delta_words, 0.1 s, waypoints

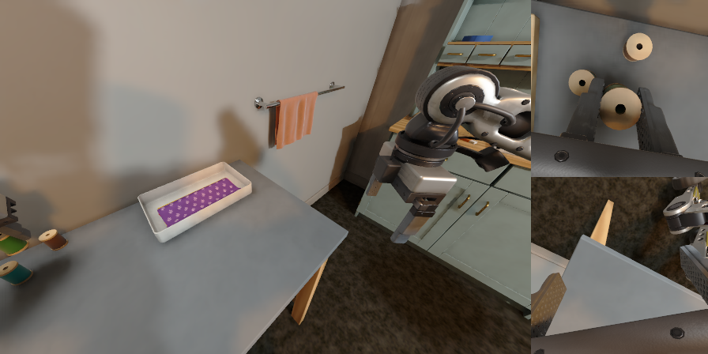R 233 260 238, 0 100 0, -9 0 -100, 108. L -516 313 209, -24 93 29, 77 0 64, 30. Base. Camera 422, 0 60 80, 100 0 0

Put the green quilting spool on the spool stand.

R right 1 L left 48 up 7 near 27 ccw 12 close 4 B500500500
